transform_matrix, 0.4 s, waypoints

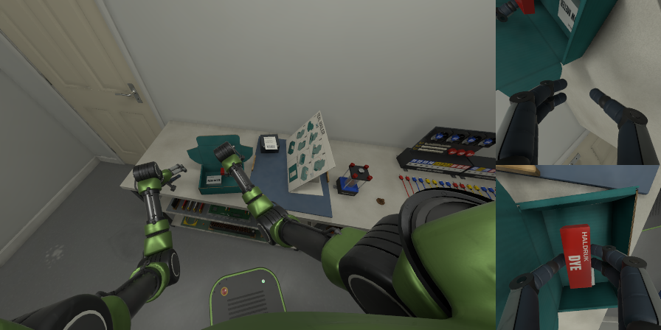R 656 -27 101, -1 1 -100, -99 17 1, 30, tips 0 -24 145, 12 23 146, -12 23 146. L 673 227 130, 61 -49 -63, -19 68 -71, 33, tips 0 26 146, 12 -25 147, -12 -25 146. Base. Head -12 52. Camera 109 -14 843, 60 -13 -79, -21 -98 0
right matrix: -0.172 -0.985 -0.006 0.656 -0.985 0.172 0.013 -0.027 -0.012 0.008 -1.000 0.101; gripper: 0.030; thumb: 0.000 -0.024 0.145; index: 0.012 0.023 0.146; middle: -0.012 0.023 0.146
left matrix: -0.773 -0.190 0.605 0.673 -0.549 0.678 -0.489 0.227 -0.318 -0.710 -0.628 0.130; gripper: 0.033; thumb: 0.000 0.026 0.146; index: 0.012 -0.025 0.147; middle: -0.012 -0.025 0.146
base: 0.000 0.000 0.000
head: -0.208 0.906

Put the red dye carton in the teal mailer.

right matrix: -0.137 -0.991 -0.001 0.658 -0.991 0.137 -0.001 -0.028 0.001 0.001 -1.000 0.084; gripper: 0.016; thumb: 0.000 -0.016 0.142; index: 0.012 0.017 0.145; middle: -0.012 0.017 0.145
left matrix: -0.773 -0.190 0.605 0.673 -0.549 0.678 -0.489 0.227 -0.318 -0.710 -0.629 0.130; gripper: 0.034; thumb: 0.000 0.025 0.146; middle: -0.012 -0.024 0.146
base: 0.000 0.000 -0.001
head: -0.206 0.907
